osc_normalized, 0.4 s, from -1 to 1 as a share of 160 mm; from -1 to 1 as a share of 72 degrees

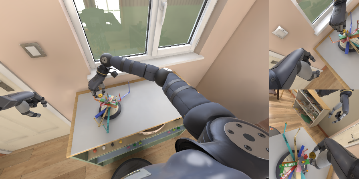R 550 1 193, 0 0 -100, -24 97 0, 11, tips 15 29 124, 15 64 126, 7 45 63, -10 43 56, -22 42 51. L 501 252 270, 2 -1 -100, -94 33 -2, 20, tips 15 -22 125, 15 -72 126, 6 -43 74, -10 -40 66, -21 -39 60. Base. Head -26 46. Camera 123 -35 624, 63 -30 -72, -43 -90 0

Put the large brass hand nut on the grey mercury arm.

[0.001, -0.025, -0.007, 0.001, -0.001, 0.003, 1.00, 0.000, 0.000, 0.000, 0.000, 0.000, 0.000, 0.000, 0.000, 0.000, 0.000, 0.000, 0.000, 0.000, 0.000, 0.000, 0.000, 0.000, 0.000, 0.000, 0.000, 0.000, 0.58, 0.000, 0.000, 0.000, 0.000, 0.000, 0.000, 0.000, 0.000, 0.000, 0.000, 0.000, 0.000, 0.000, 0.000, 0.000, 0.000, 0.000, 0.000, 0.000, 0.000]
